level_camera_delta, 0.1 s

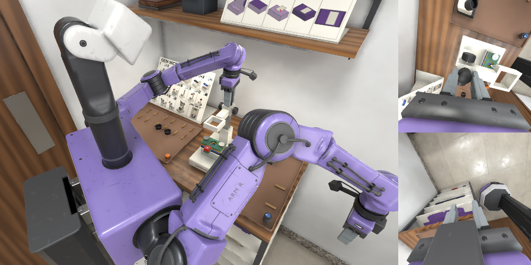R 425 641 309, 0 100 0, -69 0 -73, 36. L 131 531 850, 1 100 0, -47 1 -88, 31. Base. Camera 812, 0 64 77, 100 0 0

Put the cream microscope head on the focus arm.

R500500501 L500500501500504500491 B500500500
